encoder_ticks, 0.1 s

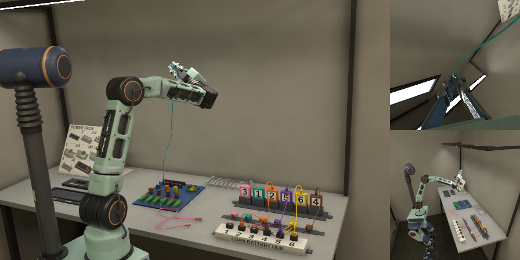R joints -10 18 -18 91 119 84 23, 610 212 1487, 35 87 34, -57 48 -67, 10. Torso joints 362. Base. Camera -588 -906 1644, 73 63 -26, 64 -77 -6
1930,2255,1843,3079,3398,3007,2314,10,362,0,0,2048

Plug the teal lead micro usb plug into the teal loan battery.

1943,2267,1851,3038,3458,2987,2302,0,362,0,0,2048
